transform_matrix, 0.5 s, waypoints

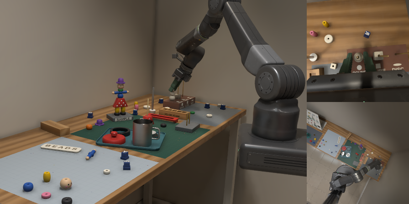R 500 -582 97, 47 -16 -87, -32 -95 0, 27. Base. Camera 222 1256 458, 20 -95 -23, -98 -21 4
matrix: 0.819 -0.323 0.474 0.500 -0.278 -0.946 -0.164 -0.582 0.502 0.003 -0.865 0.097; gripper: 0.027
base: 0.000 0.000 0.000

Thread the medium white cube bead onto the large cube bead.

matrix: 0.821 -0.325 0.470 0.484 -0.278 -0.946 -0.168 -0.566 0.499 0.008 -0.867 0.146; gripper: 0.039
